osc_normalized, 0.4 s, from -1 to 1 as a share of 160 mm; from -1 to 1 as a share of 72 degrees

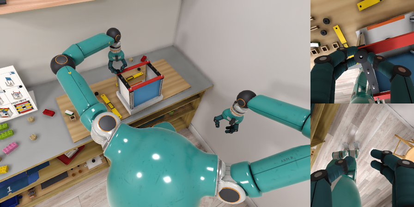R 298 -242 263, 3 1 -100, -6 -100 -1, 31, tips 0 -25 145, 12 23 147, -12 23 147. L 470 417 259, 0 0 -100, 53 -85 0, 16, tips 0 17 145, 12 -16 146, -12 -16 146. Base. Camera -240 -3 1001, 59 13 -79, 32 -94 8

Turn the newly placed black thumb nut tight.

[0.000, 0.000, 0.000, 0.000, 0.000, 0.000, 0.52, 0.000, 0.000, 0.000, 0.000, 0.000, 0.000, 0.000, 0.000, 0.000, -0.010, 0.002, -0.003, 0.004, -0.004, -0.649, 0.99, 0.000, -0.007, -0.001, 0.000, 0.005, -0.006, 0.000, 0.007, 0.000, 0.000, 0.000, 0.000]
